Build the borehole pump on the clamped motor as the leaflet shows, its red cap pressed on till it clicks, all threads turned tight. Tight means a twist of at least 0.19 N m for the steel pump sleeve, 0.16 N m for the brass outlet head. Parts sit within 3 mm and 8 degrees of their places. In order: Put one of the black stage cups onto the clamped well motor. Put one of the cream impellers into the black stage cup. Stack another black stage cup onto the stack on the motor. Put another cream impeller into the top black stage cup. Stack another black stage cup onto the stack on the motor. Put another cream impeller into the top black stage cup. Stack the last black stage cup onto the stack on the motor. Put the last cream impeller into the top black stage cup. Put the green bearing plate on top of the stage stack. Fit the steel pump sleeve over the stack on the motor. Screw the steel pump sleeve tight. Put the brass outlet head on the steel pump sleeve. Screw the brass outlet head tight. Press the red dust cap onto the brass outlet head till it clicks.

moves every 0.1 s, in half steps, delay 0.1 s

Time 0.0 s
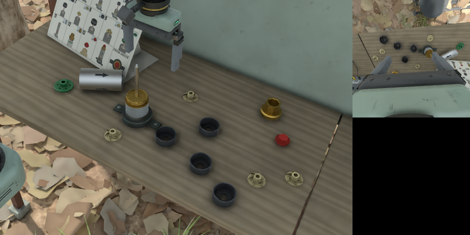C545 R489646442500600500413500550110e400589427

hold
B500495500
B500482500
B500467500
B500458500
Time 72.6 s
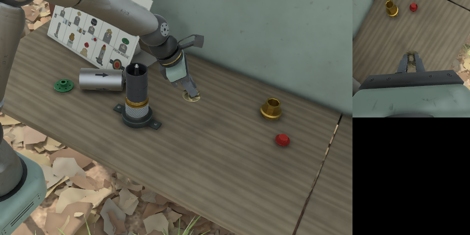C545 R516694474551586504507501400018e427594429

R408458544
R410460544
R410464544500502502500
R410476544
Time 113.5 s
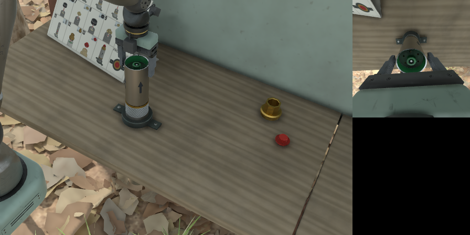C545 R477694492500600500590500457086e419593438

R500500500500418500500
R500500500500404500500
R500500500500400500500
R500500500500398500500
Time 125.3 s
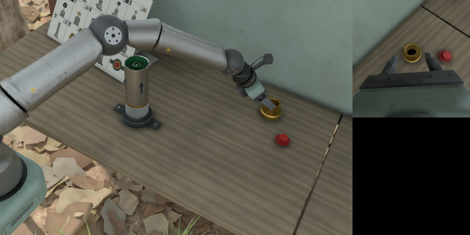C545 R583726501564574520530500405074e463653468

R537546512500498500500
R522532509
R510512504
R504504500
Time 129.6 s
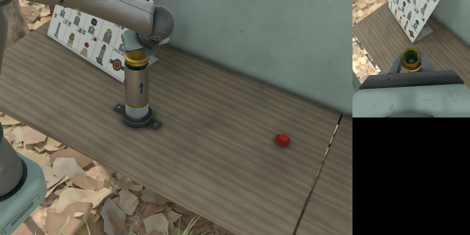C545 R477675493475575561592499539047e420590421

R502498500502500500500
hold
hold
R500498498
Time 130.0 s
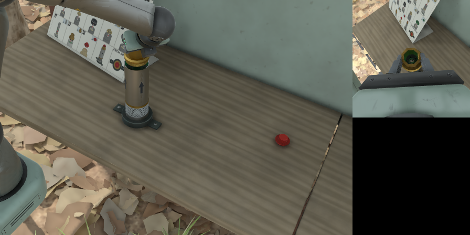C545 R477675493474574562592500539047e420590421

R500502498
R500508500
R500512500
R500514500
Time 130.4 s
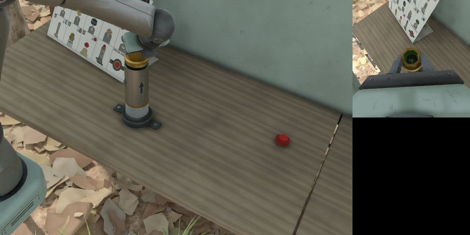C545 R477677493474574562592499539047e420590421

R500514498e512504495
R500510498
R500508500
hold
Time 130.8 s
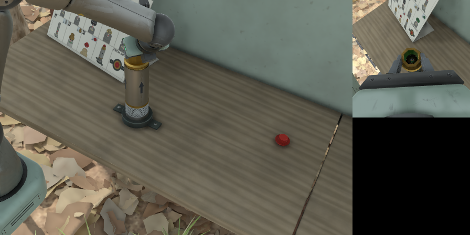C545 R477680493474574561592500539047e422591421

hold
R500504500500500500515
hold
hold
hold
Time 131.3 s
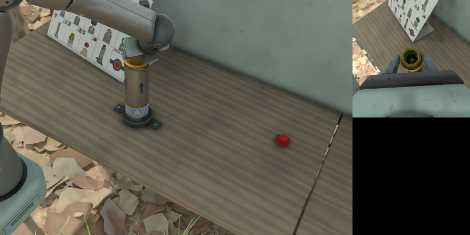C545 R477680493474574561592500539062e423591421

R500500500498500500500
R500502500494500498500
R500502500488500495500
R500502500477500489500
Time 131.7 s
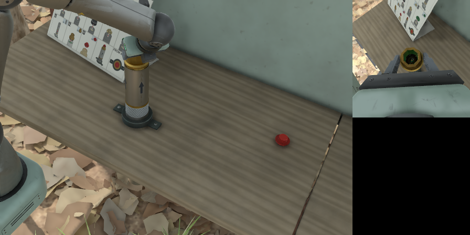C545 R477681493474577559592500539062e422591421

R498504500471500487500
R500504500469500485500
R500504498467500485500
R500502498467500485500
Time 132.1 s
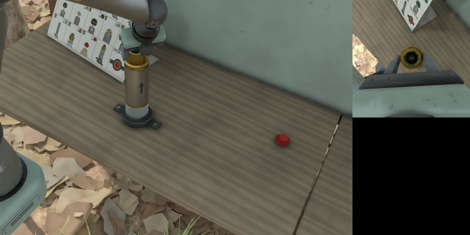C545 R477681493483590541592500540062e419590423

R502502498467500485500
R502502498467500485500
R500500500467500485500
R500500500469500487500
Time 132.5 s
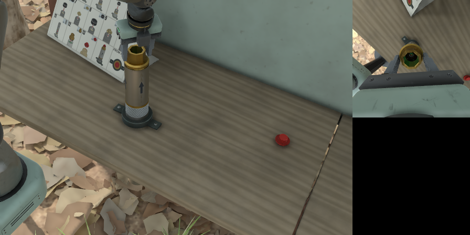C545 R477682492493598517592500540062e417590427

R500500498475500489500
R502500498484500493500
R500500498490500496500
R500500500496500498500
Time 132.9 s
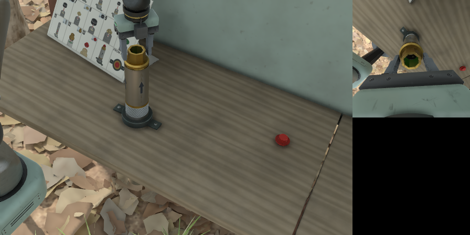C545 R477682492500600501592500540062e417591431

hold
hold
hold
R500500500500474500500
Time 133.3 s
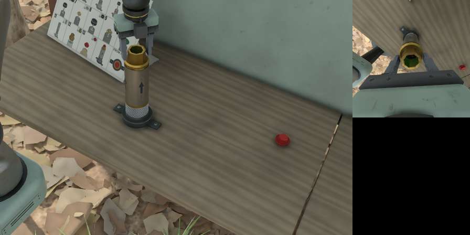C545 R477682492500600500592500540062e417591432

R500500500500446500500
R500500500500422500500
R500500500500406500500
R500500500500400500500
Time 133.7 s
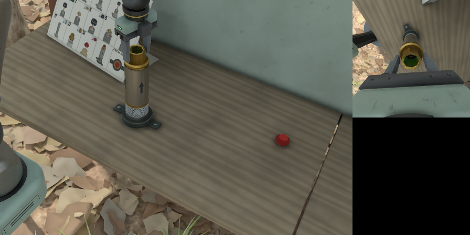C545 R477681492500600500565500576062e418591431

R500500500500398500500
R500500500500398500500
R500500500500398500500e514502489
R500500500500398500500
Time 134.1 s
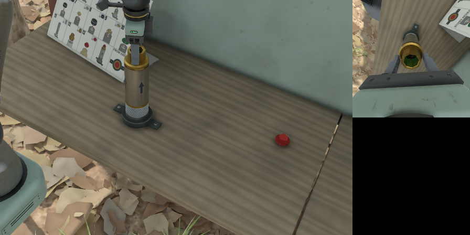C545 R477682492500600500493500600062e419591430

R500500498500398500500
R498502500500398500500
R500502500500398500500
R500500500500398500500
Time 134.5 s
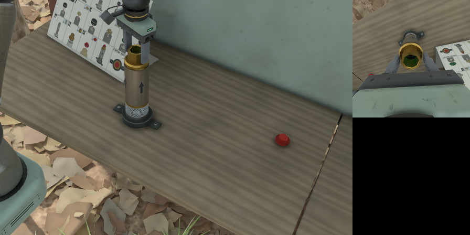C545 R477682492500600500419499558062e422592427

R500500500500398500500
R500500500500398500500
R500500500500398500500e513502487
R500498500500398498500
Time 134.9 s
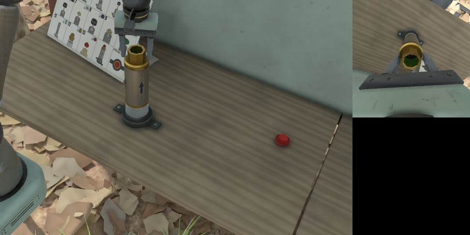C545 R477682492499600500400499494062e423592426

R502500500500398498500
R500500502500398500500
R500500500500398500500
R500500498500398500500
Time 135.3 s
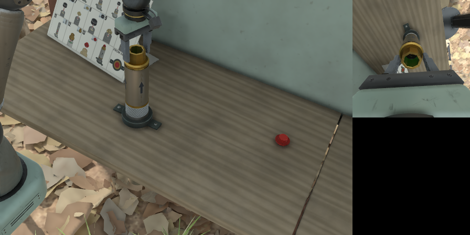C545 R477682492500600500441500420062e426593423

R500500500500398500500e519506483
R500500500500398500500
R500500500500398500500
R498500500500398500500
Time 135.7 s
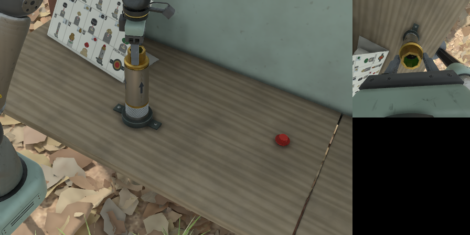C545 R477682492500600500505500400062e429594421

R500502500500398500500
R502500500500398500500e529512479
R500500500500402500500e549524466
R500502500500420500500e568538455
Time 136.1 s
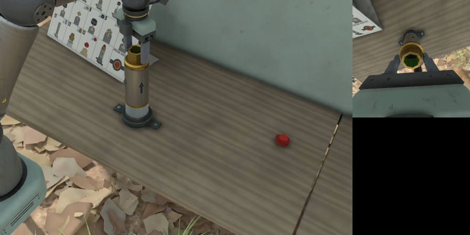C545 R477682492500600500574500432062e434596417

R500502500500442500500e586554450
R500500500500470500500e563542465
hold
R498498500500500500500
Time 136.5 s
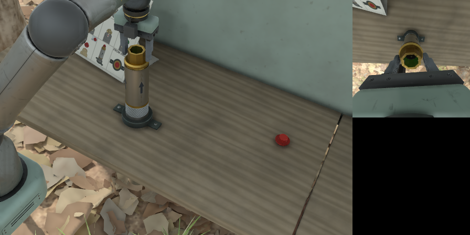C545 R477682492500600500593500463062e449605408

hold
R500500500500500500472
hold
hold
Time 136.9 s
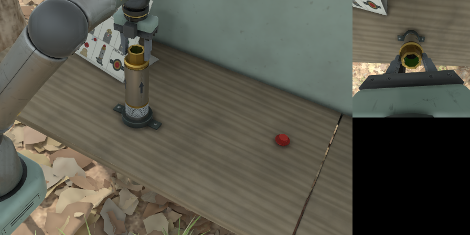C545 R477682492501600500593499463046e449605408

hold
R500500500500514502500e508508498
R500500500500542502500e506506498
R500500500500570500500
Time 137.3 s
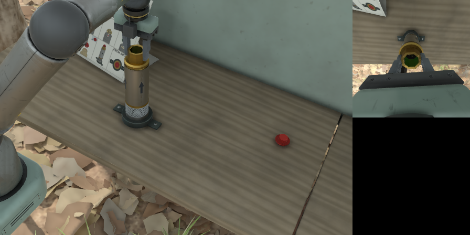C545 R477682492500600500589500455047e450606407

R498502502500592500500
R498502500500604500500
R500502500500606500500
R500502500500608500500
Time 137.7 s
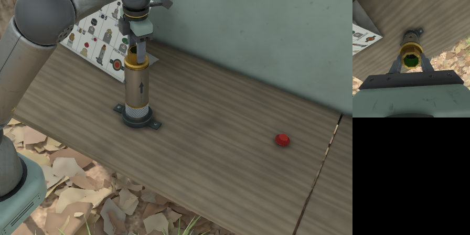C545 R477682492500600500538500408047e444601411

R500502500500608500500
R500502500500608500500
R500502500500608500500
R500502500500608500500
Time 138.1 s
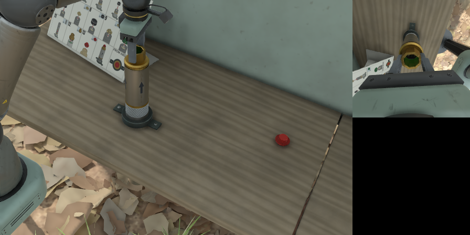C545 R477682492500600500458500409047e435596417

R500502500500608500500
R500500500500608500500
R500500500500608500500
R500500500500608500500
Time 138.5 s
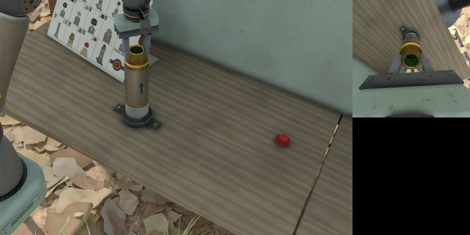C545 R477682492500600500405500469047e429594421

R500500500500608500500e488496509
R498500500500608500500
R498500500500608500500
R498500500500608500500
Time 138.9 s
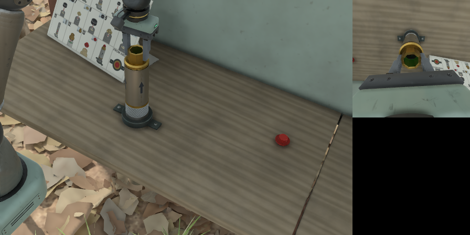C545 R477682492500600500413500549047e426593424

R498500500500608500500
R498500500500608500500
R498500500500608500500
R498500500500608500500
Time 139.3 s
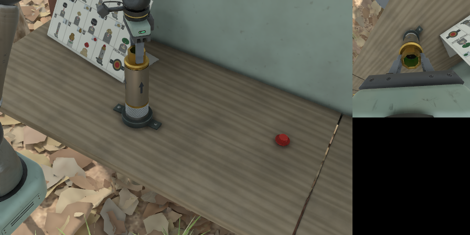C545 R477682492500600500477500597047e423592427

R498500500500608500500e496500504
R498500500500608500500
R498500500500608500500
R498500500500608500500
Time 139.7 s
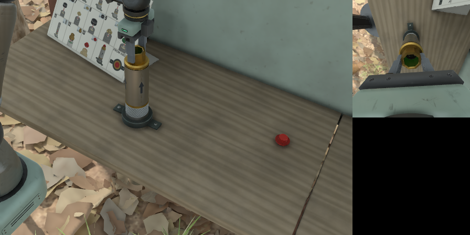C545 R477682492500600500556500583047e421592428

R498500500500608500500
R498500500500608500500
R498500502500608500500
R498500502500598500500
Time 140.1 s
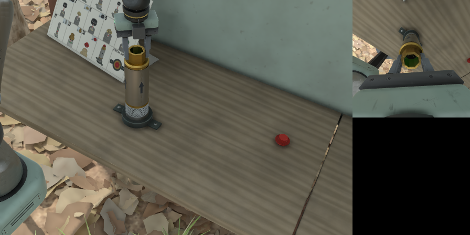C545 R477682492500600500599500514047e419591430

R498500502500580500500
R500500500500554500500
R500500500500524500500
hold
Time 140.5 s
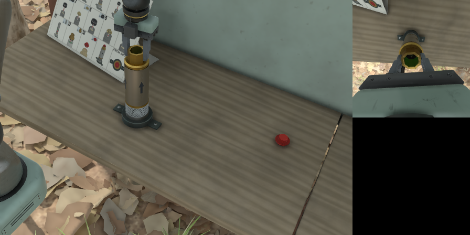C545 R477682492500600500593500463047e418591432

hold
R500500502500500500514
hold
hold
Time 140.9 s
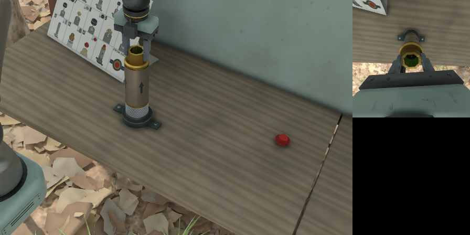C545 R477682492500600500593500463061e418591432

hold
R500500498500494500500
R500500500500472500500
R500500500500444500500
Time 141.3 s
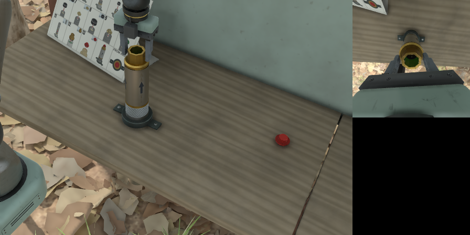C545 R477682492500600500594500467061e418591432

R500500500500418500500e510500490
R500500500500400500500
R500502498500394500500
R498502500500390500500
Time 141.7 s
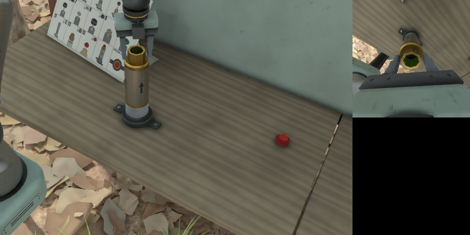C545 R477682492500600500595500531061e419591430

R500500500500390500500
R500500500500392500500
R500500500500392500500e514502489
R500500500500390500500
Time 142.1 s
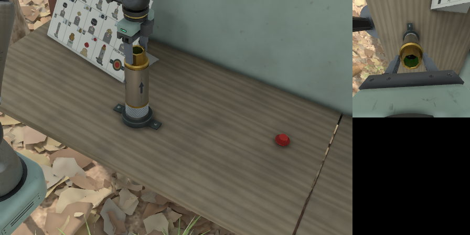C545 R477682492501600500541499591061e420591429

R500500500500390500500
R500500500500392500500
R500500500500392500500
R500500500500390500500
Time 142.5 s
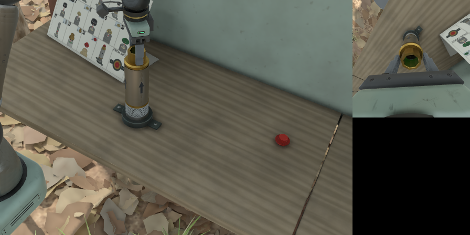C545 R477682492500600501460499592061e423592426

R500500500498390500500e517504487
R500500500500392500500
R500500500500392500500
R500500500500392500500
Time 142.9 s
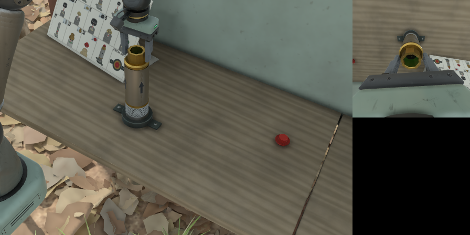C545 R477682492500600500405500532061e426593424

R500500500500392500500
R500500500500390500500e521508483
R500500500500390500500
R502500500500392500500
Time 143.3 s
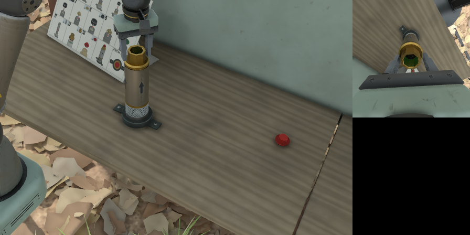C545 R477682492500600500418500443061e431594420

R500500500500392500500
R500500500500390500500e527512479
R500500500500390500500
R500500500502392500500
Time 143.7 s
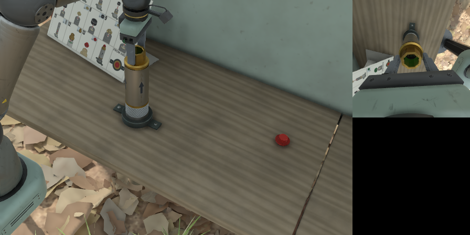C545 R477682492500600500477500403061e435596417

R498500500502392500500e537520474
R500502500500392500500
R502502500500392500500
R500500500500394500500
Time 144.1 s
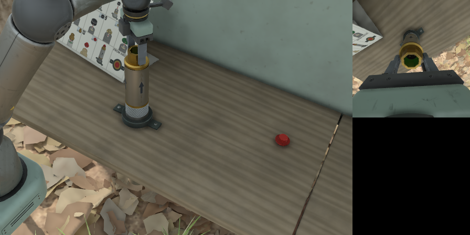C545 R477682492500600500556500417061e442600412

R500500500500414500500e543532476
R500500500500438500500e547538478
R500500500500468500500
hold
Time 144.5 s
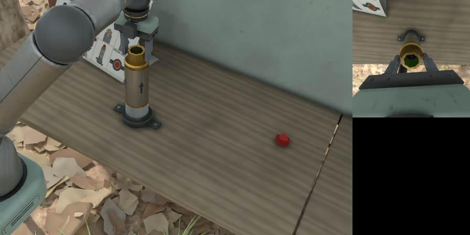C545 R477682492500600500592500462061e452607407

hold
R500500500500500500473
hold
hold
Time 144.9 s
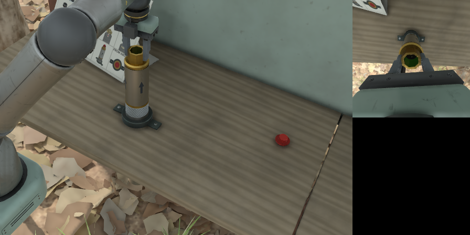C545 R477682492500600500593500463046e453608406

hold
R500500500500506500500e508506498
R500500500500528500500e514512495
R500500500500554500500
R498502500500582500500
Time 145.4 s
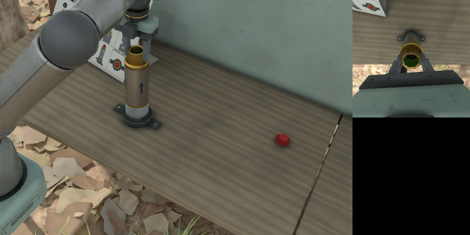C545 R477682492500600500589500455047e454609406

R498502500500600500500
R498502500500606500500
R498502500500608500500
R498502500500608500500
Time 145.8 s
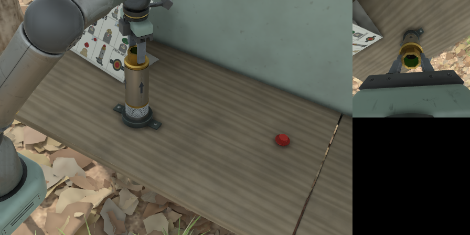C545 R477682492500600500538500408047e446603410

R498502500500608500500
R498502500500608500500
R498502500500608500500
R498502500500608500500
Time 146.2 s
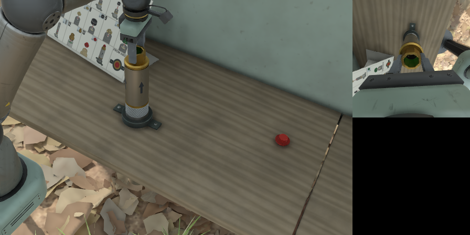C545 R477682492500600500449500414047e435596417

R498502500500608500500
R498502500500608500500
R498502500500608500500e483494513
R498502500500608500500
